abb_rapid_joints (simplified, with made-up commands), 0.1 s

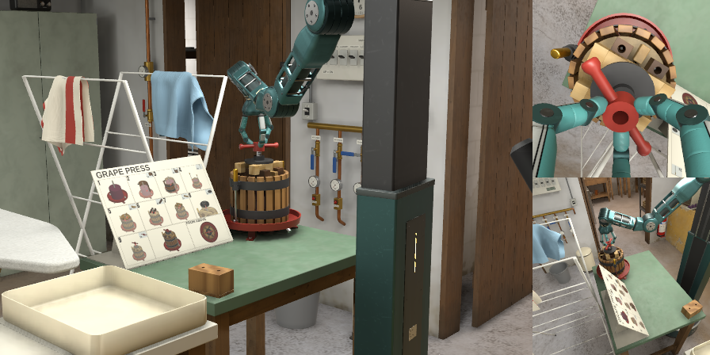R joints 26 39 74 -41 -97 -119, 513 -293 300, -3 -4 -100, 14 99 -4, 32, tips 0 -25 151, 21 12 151, -21 12 151. Torso joints 843. Base. Camera -900 1703 621, 56 -81 -18, -82 -57 0
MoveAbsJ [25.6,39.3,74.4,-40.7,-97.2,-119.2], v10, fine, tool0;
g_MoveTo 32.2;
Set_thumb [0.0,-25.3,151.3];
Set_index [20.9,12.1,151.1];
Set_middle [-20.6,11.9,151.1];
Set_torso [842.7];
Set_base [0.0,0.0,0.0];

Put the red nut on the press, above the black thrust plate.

MoveAbsJ [25.5,39.9,73.0,-41.5,-98.4,-116.5], v60, fine, tool0;
g_MoveTo 17.3;
Set_thumb [0.0,-11.1,145.3];
Set_index [3.1,0.2,141.2];
Set_middle [-2.3,1.7,142.1];
Set_base [-0.1,0.0,0.0];
